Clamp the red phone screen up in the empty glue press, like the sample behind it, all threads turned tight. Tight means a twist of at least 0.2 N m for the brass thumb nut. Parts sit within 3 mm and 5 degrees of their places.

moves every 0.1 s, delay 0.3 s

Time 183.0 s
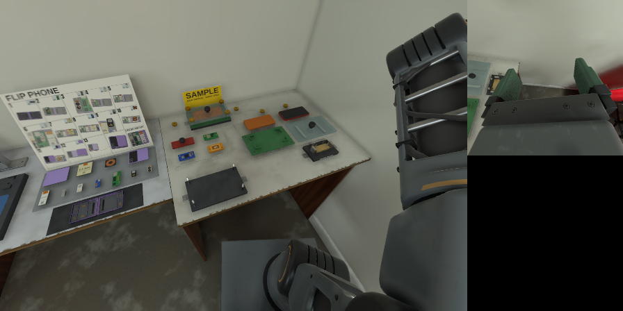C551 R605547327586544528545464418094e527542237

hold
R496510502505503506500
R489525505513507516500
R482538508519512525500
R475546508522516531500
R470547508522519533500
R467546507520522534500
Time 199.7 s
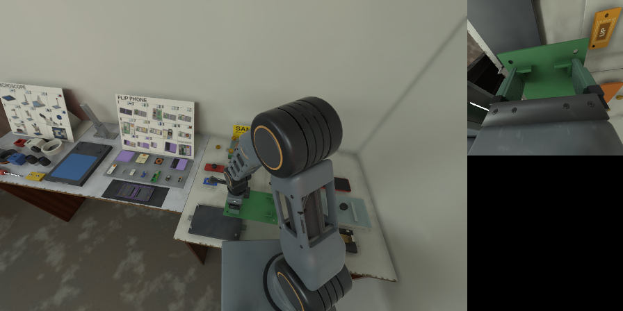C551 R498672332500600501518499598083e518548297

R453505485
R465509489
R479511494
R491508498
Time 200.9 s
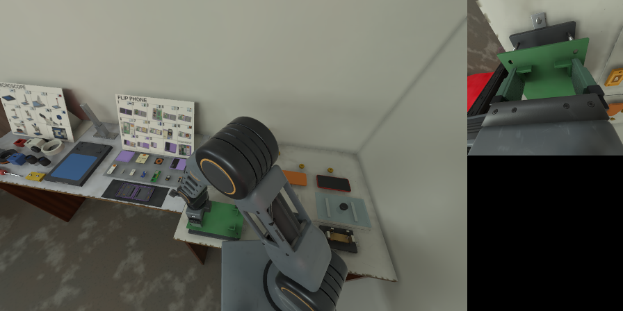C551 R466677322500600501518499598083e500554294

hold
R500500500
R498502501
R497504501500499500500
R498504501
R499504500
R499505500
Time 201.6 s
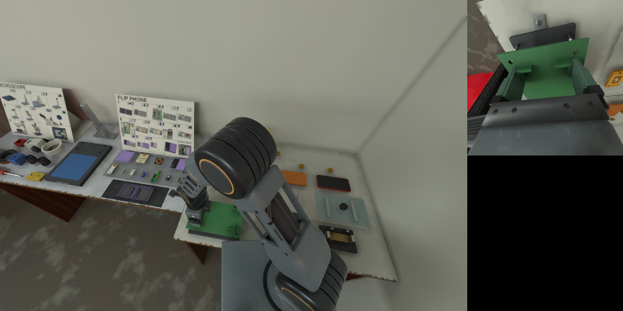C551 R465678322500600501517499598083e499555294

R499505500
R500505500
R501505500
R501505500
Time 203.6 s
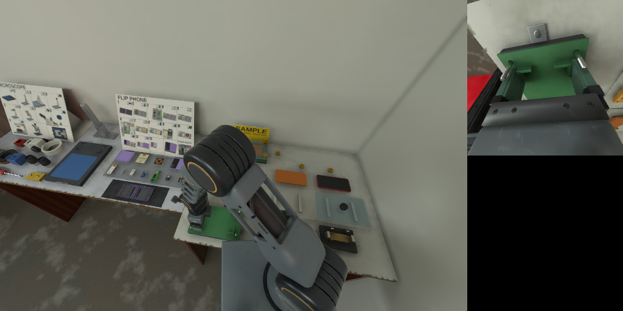C551 R464690322500600501517499599083e493563299

hold
hold
hold
hold
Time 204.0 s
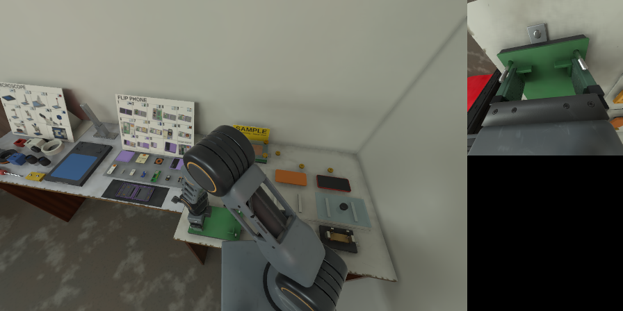C551 R464691322500600501517499599083e492564300

hold
R500500500500500500511
hold
hold
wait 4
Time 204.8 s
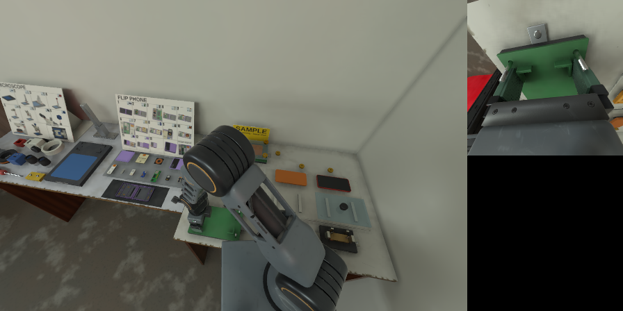C551 R464691322500600501517499599094e492564300

hold
R501485500
R503470501
R516467505500500503500
R530471509501500506500
R540480512501500508500
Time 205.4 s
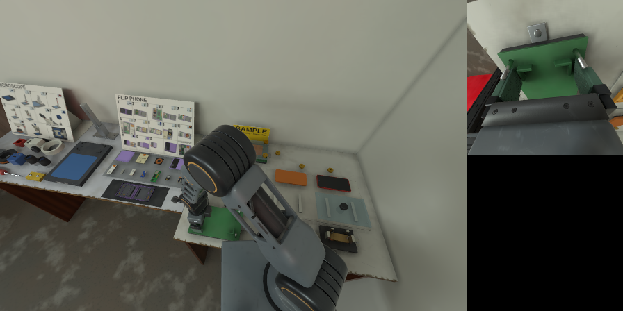C551 R465688322500600501517499599094e494562299

R544488513501500509500
R543493514502500508500
R541496513502500507491
R541498512501500507500
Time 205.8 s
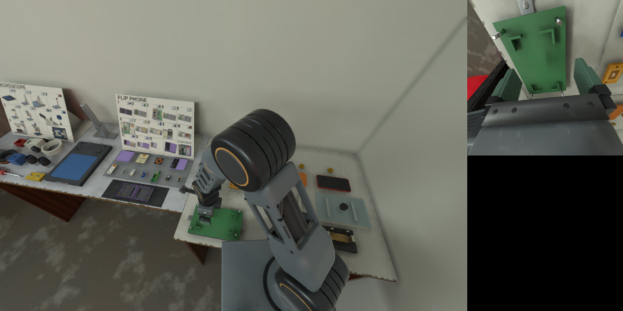C550 R476676326492600502517500599094e507551296

R542499512501500507500
R544500513501500506500
R546500514502499506500
R547500515502499506500
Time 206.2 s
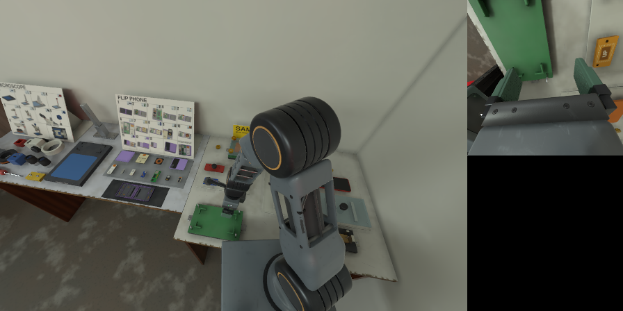C551 R495673332480598504517500598094e521547298

R548500515501500505500
R548500515501500505500
R548500515501500504500
R548500515501500504500
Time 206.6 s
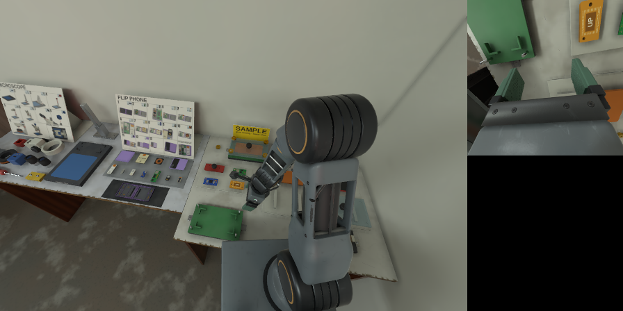C551 R516673338470595506518499598085e534547302

R549500515500499504500
R549500515500500503500
R549501515501500502500
R548501515501500502500
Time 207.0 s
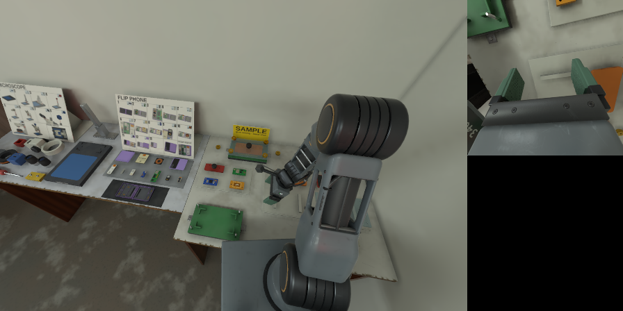C551 R537673344463592508518499598085e548550306

R549500515500500502500
R549500515
R549500515500500501500
R549500515500501501500
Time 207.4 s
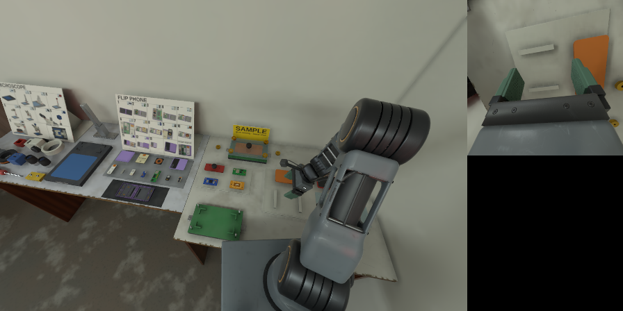C551 R559673351458591508518499598085e561555308

R549500515500501501500
R549501515
R549502515
R548503514501500500500
